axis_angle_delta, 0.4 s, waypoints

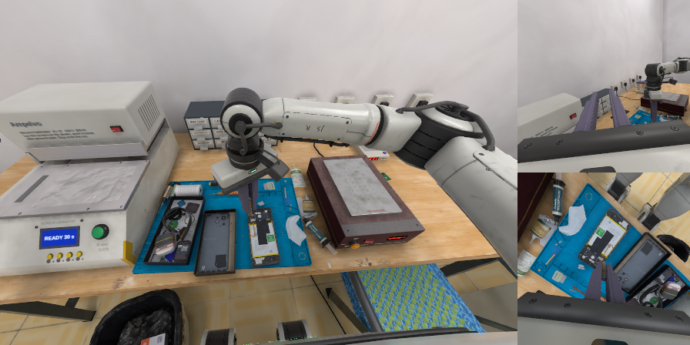R 405 -3 93, 0 0 -100, -49 87 0, 9. L 377 345 355, 73 -68 1, -68 -73 0, 24. Base. Head -5 46. Camera 150 -7 480, 69 -6 -72, -9 -100 0

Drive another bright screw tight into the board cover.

right position: 0.0 -0.2 -0.4; rotation: 0.00 0.00 -1.00 36.6; gripper: 0.0
left position: 0.0 0.0 0.0
base: 0.0 0.0 0.0
